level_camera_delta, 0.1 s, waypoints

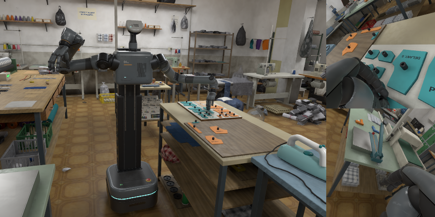R -593 185 1422, 0 100 0, -26 0 -96, 96, tips 17 -13 122, 29 106 123, 6 107 125, -18 107 121. L 405 539 1941, -1 100 -2, 27 3 96, 3, tips 17 -36 123, 24 -56 125, 6 -56 124, -13 -42 57. Base. Camera 583, 1 28 96, 100 -4 0

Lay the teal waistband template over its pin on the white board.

R499500500500500500500 L500504500500500500497t500491497i500505499m500504498r500501500 B500500500
